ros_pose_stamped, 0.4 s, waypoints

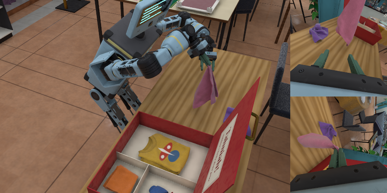R 567 -45 1186, 70 -6 -71, 71 -5 70, 3. L 524 195 975, 30 -83 -47, -93 -37 7, 61. Base. Camera 793 -1297 2056, -32 67 -67, 90 44 0
right_pose: {position: {x: 0.5666, y: -0.0450, z: 1.1858}, orientation: {x: 0.678, y: 0.629, z: 0.257, w: 0.280}}
right_gripper: {position: 0.0027}
left_pose: {position: {x: 0.5243, y: 0.1954, z: 0.9752}, orientation: {x: 0.719, y: -0.464, z: 0.412, w: 0.312}}
left_gripper: {position: 0.0606}
base: {forward: 0.0000, left: 0.0000, turn_left: 0.000}

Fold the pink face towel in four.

right_pose: {position: {x: 0.5563, y: -0.0319, z: 1.2068}, orientation: {x: 0.656, y: 0.651, z: 0.265, w: 0.272}}
right_gripper: {position: 0.0041}
left_pose: {position: {x: 0.5246, y: 0.1859, z: 0.9746}, orientation: {x: 0.671, y: -0.511, z: 0.429, w: 0.324}}
base: {forward: 0.0000, left: -0.0001, turn_left: 0.000}
